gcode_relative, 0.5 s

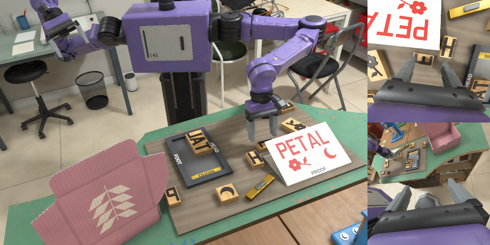R 294 -298 319, 50 55 -67, 58 -79 -22, 94. L 446 360 71, 22 7 -97, 40 -91 2, 67. Base. Camera 1216 276 738, -77 -17 -62, -15 98 -10

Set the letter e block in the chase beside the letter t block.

T2 G91 G1 X-1.1 Y5.9 Z-3.2 A0.3 B0.6 C-0.3 S66.8
